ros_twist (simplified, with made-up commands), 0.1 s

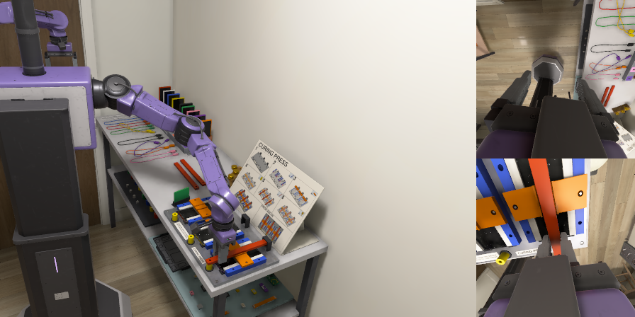R -402 -517 39, -2 0 -100, -98 -22 2, 22. L 515 -46 374, 0 0 -100, 0 -100 0, 94. Base. Camera -1299 -196 923, 82 -32 -48, -32 -94 9

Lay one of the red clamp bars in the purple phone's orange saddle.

right_twist: {linear: {x: 0.000, y: 0.000, z: 0.000}, angular: {x: 0.00, y: 0.00, z: 0.00}}
right_gripper: {position: 0.034}
left_twist: {linear: {x: 0.000, y: 0.000, z: 0.000}, angular: {x: 0.00, y: 0.00, z: 0.00}}
left_gripper: {position: 0.094}
cmd_vel: {linear: {x: 0.000, y: 0.000}, angular: {z: 0.00}}
